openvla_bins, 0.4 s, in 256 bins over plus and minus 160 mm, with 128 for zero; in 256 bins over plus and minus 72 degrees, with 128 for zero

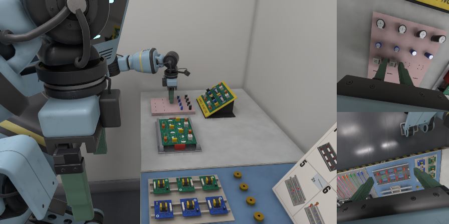R -100 81 325, 0 89 47, -10 -46 88, 110. L 14 -67 1273, 0 89 46, 9 46 -88, 30. Base. Camera 570, 1 -88 -47

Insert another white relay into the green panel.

128 128 128 128 128 128 255 128 129 128 128 128 128 58 128 128 128
